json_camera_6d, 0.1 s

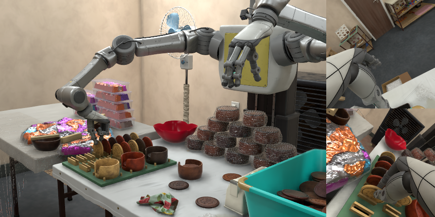R -271 136 1642, 0 98 21, 76 -14 64, 0, tips 17 41 135, 17 60 136, 7 47 79, -11 43 69. L 199 -75 991, 0 98 21, 70 -15 70, 104, tips 9 10 133, 25 -112 135, 6 -113 135, -11 -113 131. Base. Camera 560, 0 -98 -21
{"right": {"position": [-0.271, 0.136, 1.642], "rotation": [-0.655, -0.157, 0.739, 0.756, -0.139, 0.640], "gripper": 0.000, "thumb": [0.017, 0.041, 0.135], "index": [0.017, 0.060, 0.136], "middle": [0.007, 0.047, 0.079], "ring": [-0.011, 0.043, 0.069]}, "left": {"position": [0.199, -0.075, 0.991], "rotation": [-0.713, -0.146, 0.686, 0.701, -0.153, 0.697], "gripper": 0.104, "thumb": [0.009, 0.010, 0.133], "index": [0.025, -0.112, 0.135], "middle": [0.006, -0.113, 0.135], "ring": [-0.011, -0.113, 0.131]}, "base": [0.000, 0.000, 0.000]}

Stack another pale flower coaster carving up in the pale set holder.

{"right": {"position": [-0.271, 0.124, 1.640], "rotation": [-0.654, -0.158, 0.739, 0.756, -0.139, 0.640], "gripper": 0.000, "thumb": [0.019, 0.057, 0.129], "index": [0.020, 0.046, 0.131], "middle": [0.007, 0.047, 0.076], "ring": [-0.011, 0.043, 0.066]}, "left": {"position": [0.199, -0.075, 0.991], "rotation": [-0.713, -0.146, 0.685, 0.701, -0.153, 0.697], "gripper": 0.104, "thumb": [0.009, 0.010, 0.133], "index": [0.025, -0.112, 0.135], "middle": [0.006, -0.113, 0.135], "ring": [-0.011, -0.113, 0.131]}, "base": [0.000, 0.000, 0.000]}
